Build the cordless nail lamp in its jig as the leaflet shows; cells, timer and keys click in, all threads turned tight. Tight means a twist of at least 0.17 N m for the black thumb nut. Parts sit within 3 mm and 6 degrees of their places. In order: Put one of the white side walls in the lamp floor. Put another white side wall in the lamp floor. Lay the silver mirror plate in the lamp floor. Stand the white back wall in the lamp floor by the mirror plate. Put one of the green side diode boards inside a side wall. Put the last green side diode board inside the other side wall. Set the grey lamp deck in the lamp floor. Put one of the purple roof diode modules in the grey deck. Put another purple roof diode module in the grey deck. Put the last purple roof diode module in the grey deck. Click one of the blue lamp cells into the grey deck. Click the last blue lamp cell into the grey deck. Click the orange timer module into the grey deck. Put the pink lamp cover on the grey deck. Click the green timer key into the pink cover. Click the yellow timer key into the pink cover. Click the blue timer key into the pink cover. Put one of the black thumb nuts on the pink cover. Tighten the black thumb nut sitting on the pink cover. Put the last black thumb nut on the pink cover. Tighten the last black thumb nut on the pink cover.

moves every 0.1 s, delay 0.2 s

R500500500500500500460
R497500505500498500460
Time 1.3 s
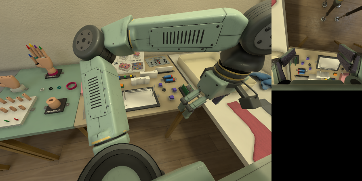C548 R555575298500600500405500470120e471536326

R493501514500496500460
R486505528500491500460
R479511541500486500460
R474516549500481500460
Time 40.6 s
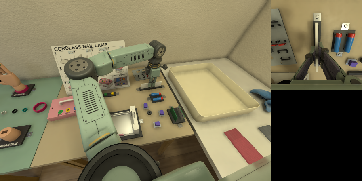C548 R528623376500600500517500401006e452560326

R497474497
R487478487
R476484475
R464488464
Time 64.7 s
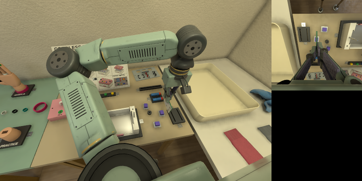C548 R531589322501600501401501484003e443548317

R441478490499499501500e456491446
R444484491e461494445
R449492491e467494444
R463511493499500501500e475504458
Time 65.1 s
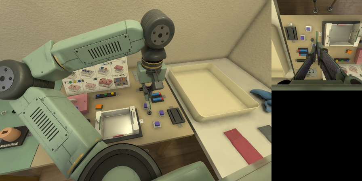C548 R507580318500600501401500483003e423545295

R475529496e482505467
R489541499e489504479
R495544500e493506488
R499536500
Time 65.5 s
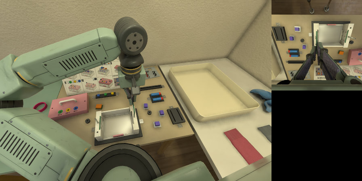C548 R496590317499600500401499483003e415547281

R500526500
R501514499
hold
R500500500
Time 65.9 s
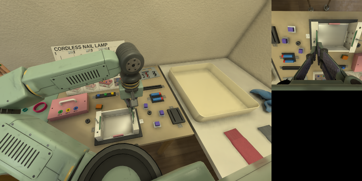C548 R496601317499600500401499483003e414550281

hold
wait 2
R499502500497500499500
R498504499494501499500
R498504499495501499500
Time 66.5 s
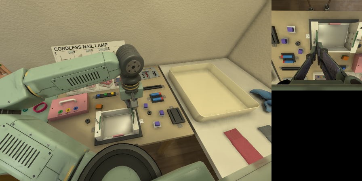C548 R496601317499600500401499483003e414551281

R499504500
R502502500
R504502501
R503502504
